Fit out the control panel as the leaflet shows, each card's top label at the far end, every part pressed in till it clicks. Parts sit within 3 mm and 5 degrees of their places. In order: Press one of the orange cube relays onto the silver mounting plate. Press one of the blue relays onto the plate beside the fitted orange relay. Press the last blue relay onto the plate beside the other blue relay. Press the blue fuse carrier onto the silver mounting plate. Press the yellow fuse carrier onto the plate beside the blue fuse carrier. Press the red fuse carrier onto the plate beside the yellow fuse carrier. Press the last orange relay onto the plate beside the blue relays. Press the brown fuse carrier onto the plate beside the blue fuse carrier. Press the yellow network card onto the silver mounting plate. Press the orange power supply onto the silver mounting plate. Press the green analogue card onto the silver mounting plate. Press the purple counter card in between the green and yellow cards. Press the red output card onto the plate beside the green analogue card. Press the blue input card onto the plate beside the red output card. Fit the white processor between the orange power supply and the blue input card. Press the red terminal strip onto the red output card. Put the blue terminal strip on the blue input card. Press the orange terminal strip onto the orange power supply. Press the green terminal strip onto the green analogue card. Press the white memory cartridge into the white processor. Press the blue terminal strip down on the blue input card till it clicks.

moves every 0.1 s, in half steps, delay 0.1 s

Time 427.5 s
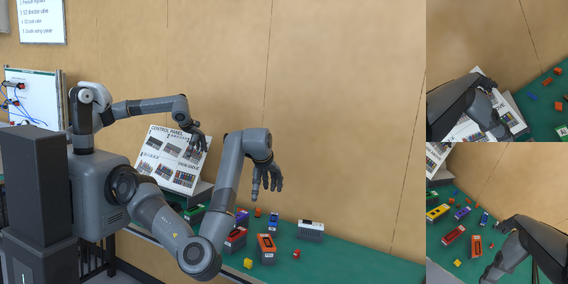C514 R543602501500600501555499584096t517487622i529606624m506607625r482607621e495618428 L483603615500600500446500416096t517513622i529394623m506393625r482393621e382563606

hold
R500498500 L500498500
R500490500e500490500 L500490500e500490500
R500480500e500480500 L500480500e500480500
R498472501e500472500 L499472498e500472500
R497464500e500466500 L497466500e500466500
R500456500e501458502 L500456500e500460500
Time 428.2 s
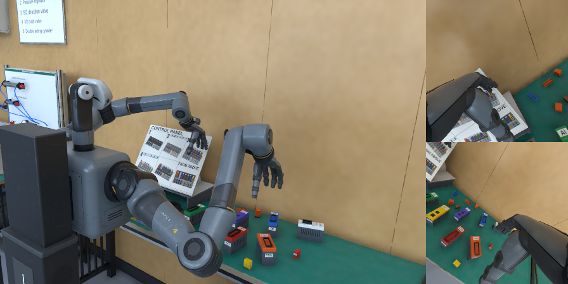C514 R543597501500600501555499584096t517487622i529606624m506607625r482607621e496612428 L484599615500600500446500416096t517513622i529394623m506393625r482393621e382557606

R500448500e504452502 L500448500e502454499
R500448500e504452502 L500448500e500454497
R499458498e500460500 L498458501e500458500
R499460498e500460500 L498458501e500458500
R500462500e499460498 L500460500e500460500
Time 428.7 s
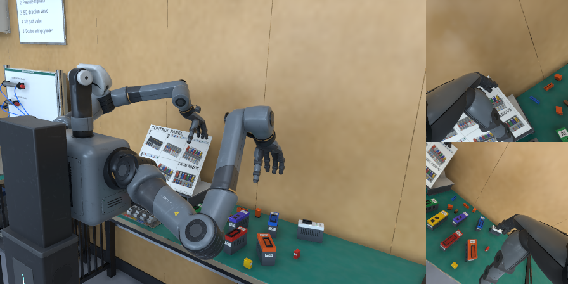C514 R543585501500600501555499584096t517487622i529606624m506607625r482607621e496600428 L483586615500600500446500416096t517513622i529394623m506393625r482393621e382546605

R500458500e500458500 L500460500e500460500
R500458500e501458502 L500458500e500460500
R500458500e500460500 L500458500e500460500
R500462500e500462500 L499462498e500460500
R500462500e499462498 L499462498e500460500
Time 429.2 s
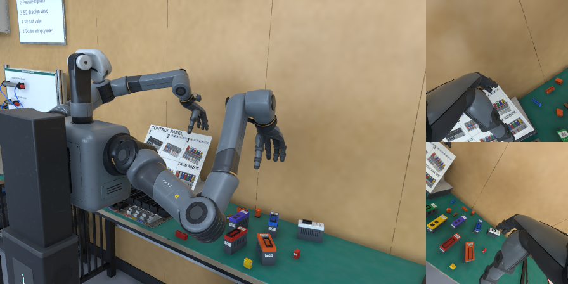C514 R543575501500600501555499584096t517487622i529606624m506607625r482607621e496591428 L484576615500600500446500416096t517513622i529394623m506393625r482393621e382537605

R500462500e499462498 L500462500e500462500
R500462500e500462500 L500462500e500462500
R498462501e500462500 L500462500e500462500
R498462501e500462500 L500462500e500462500
R499462498e500462500 L500462500e500462500
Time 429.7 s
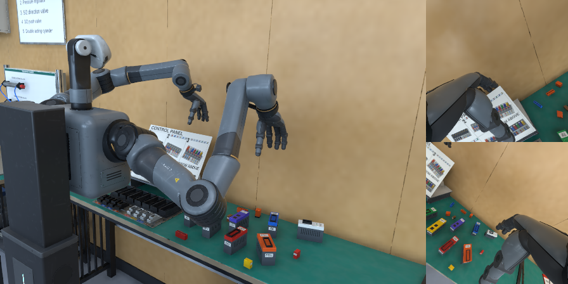C514 R543563501500600501555499584096t517487622i529606624m506607625r482607621e496579428 L484564615500600500446500416096t517513622i529394623m506393625r482393621e382524605

R499460498e500462500 L500460500e500462500
R500462500e500462500 L500460500e500462500
R500460500e500462500 L498462501e500462500
R500464500e500464500 L498464501e498462501
R500460500e500462500 L500462500e500460500
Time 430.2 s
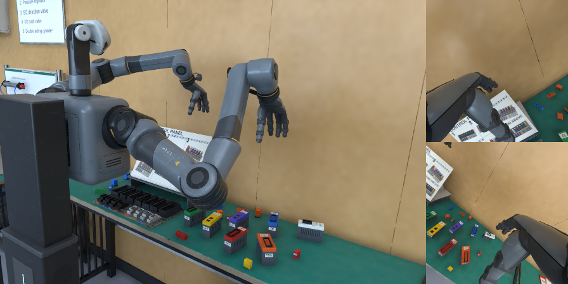C514 R543554501500600501555499584096t517487622i529606624m506607625r482607621e496570428 L484555615500600500446500416096t517513622i529394623m506393625r482393621e382516605

R500460500e500460500 L500460500e500460500
R500460500e500460500 L499460498e500460500
R499462498e499462498 L499460498e500462500
R497464500e499464498 L500464500e500464500
R498464501e500464500 L500466500e500464500
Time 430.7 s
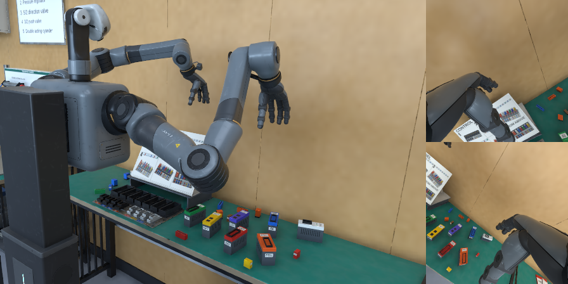C514 R543543501500600501555499584096t517487622i529606624m506607625r482607621e496560428 L483545615500600500446500416096t517513622i529394623m506393625r482393621e382505605

R500470500e497466500 L500470500e500466503
R500478500e493472498 L500476500e500470503
R500488500e496484498 L500488500e498482501
R500494500
L498498501
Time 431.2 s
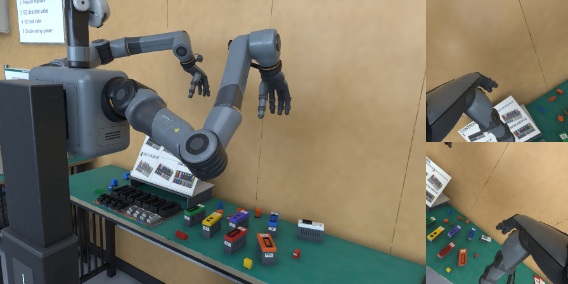C514 R543537501500600500555499584096t517487622i529606623m506607625r482607621e495552428 L484538615500600500446500416096t517513622i529394623m506393625r482393621e382497606

hold
hold
hold
B500500502
B501500511
B503500525
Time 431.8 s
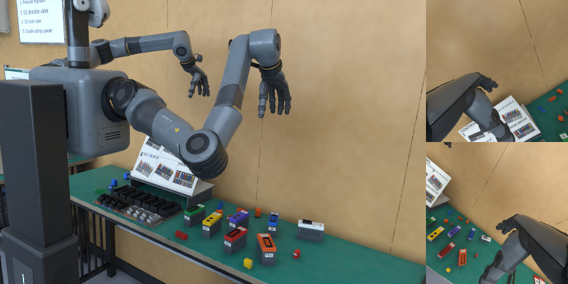C514 R543536501500600501555499584096t517487622i529606624m506607625r482607621e495552428 L483538615500600500446500416096t517513622i529394623m506393625r482393621e382497606

R499500506 B505500541
L496502508 B506500553
R497498510 B507500562
B508501569
B509501574
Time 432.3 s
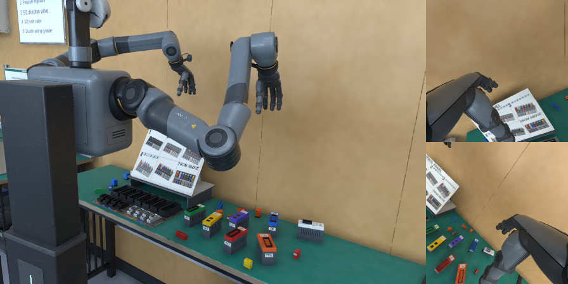C514 R542537527500600501541499591096t517487622i529606624m506607625r482607621e506552447 L465538630500600500460500408096t517513622i529394623m506393625r482393621e366497605

B509501575
L497498499 B508501572
B508501567
B507500560
B506500549
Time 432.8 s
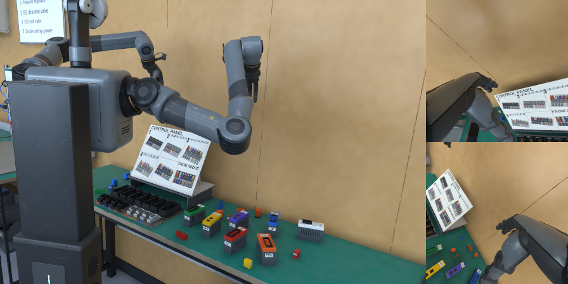C514 R528536574500600500513500599096t517487622i529606623m506607625r482607621e517552490 L424538650500600500488500401096t517513622i529394623m506393625r482393621e335497597

L503498497 B504500536
B503500522
R503500493 L505498495
R505500493 L506498497
hold
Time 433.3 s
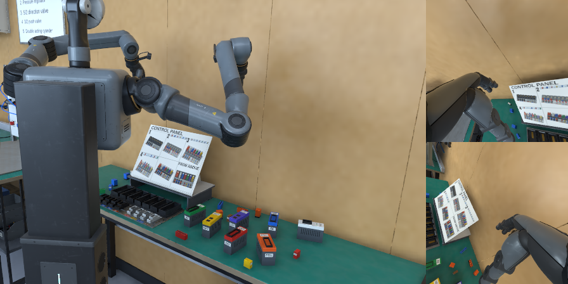C514 R520536588500600500503500600096t517487622i529606623m506607625r482607621e518552500 L410538654500600499498499400096t517513622i529394623m506393625r482393621e328497593

hold
hold
hold
E497501
E479506
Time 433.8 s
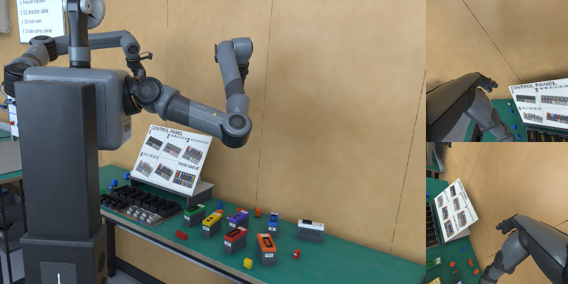C514 R521536587500600501504499600096t517487622i529606623m506607625r482607621e517552500 L411538654500600500497500400096t517513622i529394623m506393625r482393621e329497594

E448515
E416525
E396532
E394532
E413526
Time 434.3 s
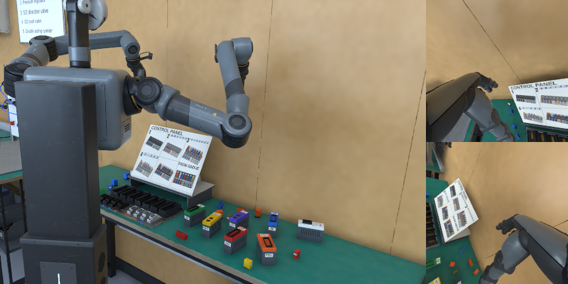C514 R521536587500600501504499600096t517487622i529606623m506607625r482607621e517552500 L411537654500600500497500400096t517513622i529394623m506393625r482393621e329497594

E445516
hold
hold
hold
hold
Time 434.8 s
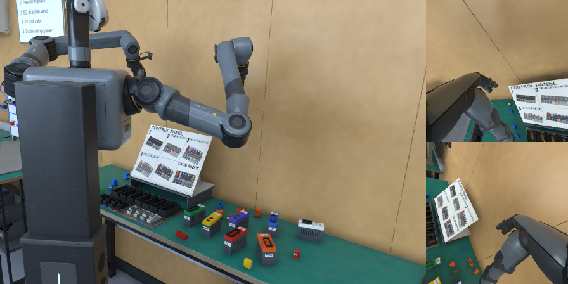C514 R521536587500600501504499600096t517487622i529606623m506607625r482607621e518552500 L411537654500600500497500400096t517513622i529394623m506393625r482393621e329497594

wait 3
Rr500498500
Rr502475501
Rr505446485
Rr504442459
Rr502462447
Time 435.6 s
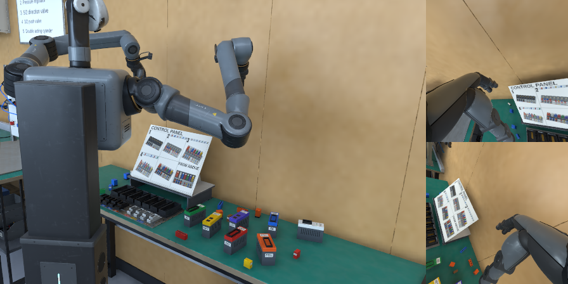C514 R521536587500600501504499600096t517487622i529606623m506607625r486564614e518552500 L411537654500600500497500400096t517513622i529394623m506393625r482393621e329497594

Rr500487466
hold
Rr500500495
R500502500t500503501i500497501m500497500
R503508500500504500500t500508502i499492501m500491500
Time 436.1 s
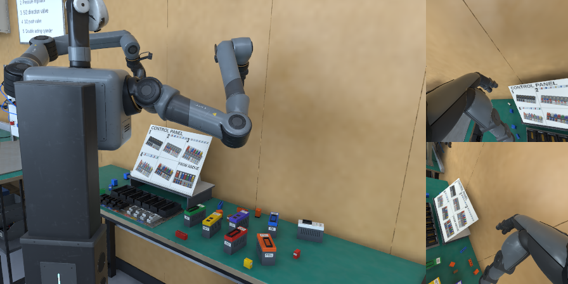C514 R521536587500600501504499600096t517487622i529606624m506607625r487540569e518552500 L411537654500600500497500400096t517513622i529394623m506393625r482393621e329497594

R507516502501510499500t500512502i499489501m500488500
R513536505501520499500t500510501i499488500m500488500
R521558508503532500500t500511500i499489500m500488500
R531580513506544500500t500509500i500496500m500495500
R538598514507554499500t500503500i500496500m500495500
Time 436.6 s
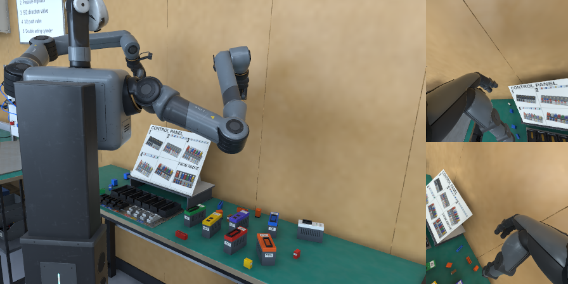C514 R525546589500600502523498597070t517503624i527589625m506590625r487540567e515556496 L411537654500600500497500400096t517513622i529394623m506393625r482393621e329497594

R540608514507560499500t500503500
R543612514507562499500t500506500i500496500m500496500r500500499
R543614517507562499500t500500499i500499500m500499500r500500499
R543616517508564500500t500504500i500497500m500497500
R546616517510564502500t500499500i500501500m500501500r500500501e487530512
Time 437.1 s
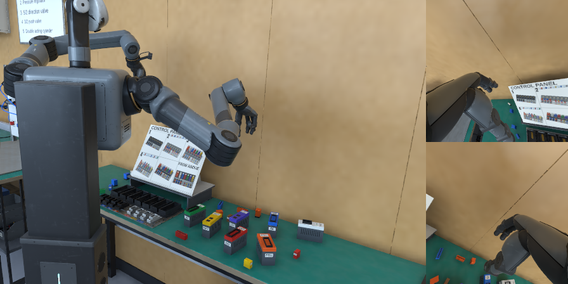C514 R538579593503600508575493565061t517508624i527585625m506585625r487540566e507565489 L411537654500600500497500400096t517513622i529394623m506393625r482393621e329497594

R546616517510564502500i500501500m500501500r500500501e488536525
R545616516510564502500e487544539
R543616517508564503500e484550550
R545616519510564505500e479554560
R545614519510564505500e475552567
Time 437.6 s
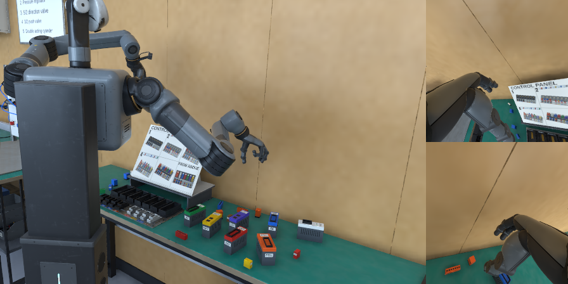C514 R550610598505599514599493512062t517508624i527586625m506586625r487540567e503577500 L411537654500600500497500400096t517513622i529394623m506393625r482393621e329497594

R543610517510560505500e473548571
R542602516510556505500e474540573
R535586511508548503500e479528566
R527566508506538503500
R517540506506524503500
